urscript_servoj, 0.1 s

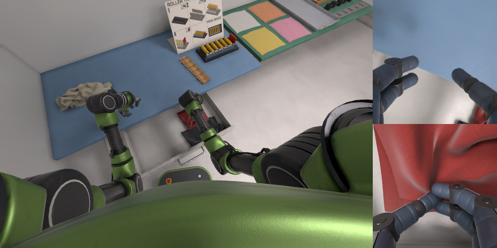R joints -19 9 89 -40 -84 -95, 556 -129 722, 13 5 -99, -45 89 -2, 0, tips 0 -4 141, 12 5 144, -12 5 144. L joints 6 0 129 29 -90 129, 507 220 902, 24 9 -97, 63 -77 9, 39, tips 0 29 146, 12 -27 147, -12 -27 147. Torso joints 561. Base. Head -9 66. Camera 92 -8 1544, 40 -6 -91, -15 -99 0
servoj([-0.3350, 0.1489, 1.5459, -0.6942, -1.4711, -1.6598]) # right
rq_move(255) # right
set_thumb([0.000, -0.004, 0.141]) # right
set_index([0.012, 0.005, 0.144]) # right
set_middle([-0.012, 0.005, 0.144]) # right
servoj([0.1010, -0.0029, 2.2478, 0.5049, -1.5716, 2.2540]) # left
rq_move(176) # left
set_thumb([0.000, 0.029, 0.146]) # left
set_index([0.012, -0.027, 0.147]) # left
set_middle([-0.012, -0.027, 0.147]) # left
set_torso([0.561])
set_base([0.000, 0.000, 0.0000])
set_head([-0.1493, 1.1488])

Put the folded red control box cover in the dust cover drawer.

servoj([-0.3310, 0.1256, 1.5563, -0.6963, -1.3636, -1.6557]) # right
set_thumb([0.000, 0.017, 0.128]) # right
set_index([0.012, -0.012, 0.135]) # right
set_middle([-0.012, -0.011, 0.135]) # right
rq_move(174) # left
set_middle([-0.012, -0.028, 0.147]) # left
set_base([0.000, 0.000, 0.0001])
